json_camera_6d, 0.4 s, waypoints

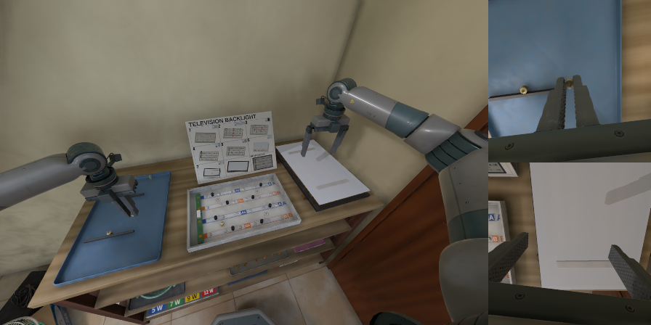R 327 -47 718, 0 75 66, 99 -9 10, 128. L -413 185 599, 0 76 65, 97 -16 19, 13. Base. Camera 610, 0 -75 -66
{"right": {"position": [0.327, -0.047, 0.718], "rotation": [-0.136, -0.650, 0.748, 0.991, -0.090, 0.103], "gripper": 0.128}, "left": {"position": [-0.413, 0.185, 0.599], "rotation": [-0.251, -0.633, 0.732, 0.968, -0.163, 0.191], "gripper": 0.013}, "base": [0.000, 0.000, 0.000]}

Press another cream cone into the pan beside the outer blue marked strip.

{"right": {"position": [0.328, -0.046, 0.717], "rotation": [-0.136, -0.650, 0.747, 0.991, -0.088, 0.104], "gripper": 0.128}, "left": {"position": [-0.264, 0.149, 0.640], "rotation": [-0.250, -0.636, 0.730, 0.968, -0.164, 0.189], "gripper": 0.000}, "base": [0.000, 0.000, 0.000]}
